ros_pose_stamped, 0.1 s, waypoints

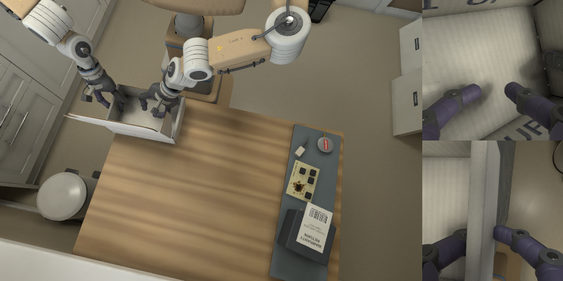R 450 -154 855, 26 18 -95, 5 -98 -17, 5, tips 0 -15 146, 0 7 144. L 438 -34 866, 20 -51 -84, -21 -86 47, 23, tips 0 20 146, 0 -19 147. Base. Camera 699 202 1547, -28 -2 -96, -21 98 5
right_pose: {position: {x: 0.4504, y: -0.1543, z: 0.8550}, orientation: {x: -0.987, y: -0.012, z: -0.133, w: 0.090}}
right_gripper: {position: 0.0046}
right_thumb: {thumb_x: 0.0000, thumb_y: -0.0147, thumb_z: 0.1456}
right_index: {index_x: 0.0000, index_y: 0.0066, index_z: 0.1443}
left_pose: {position: {x: 0.4383, y: -0.0336, z: 0.8659}, orientation: {x: 0.956, y: -0.075, z: 0.124, w: 0.256}}
left_gripper: {position: 0.0228}
left_thumb: {thumb_x: 0.0000, thumb_y: 0.0202, thumb_z: 0.1465}
left_index: {index_x: 0.0000, index_y: -0.0192, index_z: 0.1466}
base: {forward: 0.0000, left: 0.0000, turn_left: 0.000}

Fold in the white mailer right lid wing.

right_pose: {position: {x: 0.4510, y: -0.1507, z: 0.8552}, orientation: {x: -0.987, y: -0.016, z: -0.131, w: 0.090}}
right_gripper: {position: 0.0001}
right_thumb: {thumb_x: 0.0000, thumb_y: -0.0063, thumb_z: 0.1418}
right_index: {index_x: 0.0000, index_y: -0.0036, index_z: 0.1401}
left_pose: {position: {x: 0.4391, y: -0.0300, z: 0.8652}, orientation: {x: 0.956, y: -0.072, z: 0.123, w: 0.255}}
left_gripper: {position: 0.0224}
left_thumb: {thumb_x: 0.0000, thumb_y: 0.0202, thumb_z: 0.1464}
left_index: {index_x: 0.0000, index_y: -0.0194, index_z: 0.1466}
base: {forward: 0.0105, left: 0.0370, turn_left: 0.000}
